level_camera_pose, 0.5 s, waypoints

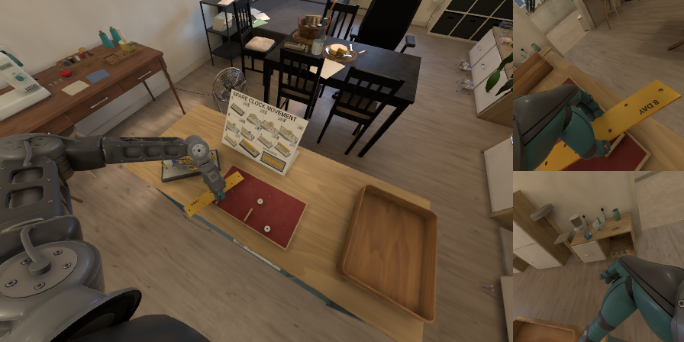R 503 493 -317, 26 57 78, 83 29 -49, 96, tips 15 -12 123, 21 106 124, 4 106 125, -13 107 122. L -178 664 303, -15 98 10, -64 -18 74, 42, tips 15 -23 124, 24 -80 126, 6 -80 125, -10 -43 56. Base. Head 36 59. Camera 786, 0 85 52, 100 0 0
R626623171526557578583529451096t500500500i500500500m500500500r500500500 L456666326485598510436482574042t500500500i500500500m500500500r500500500 B500500500 E500500

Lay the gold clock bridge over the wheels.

L448666335486599501408486535027t502472491i499515498m500515496
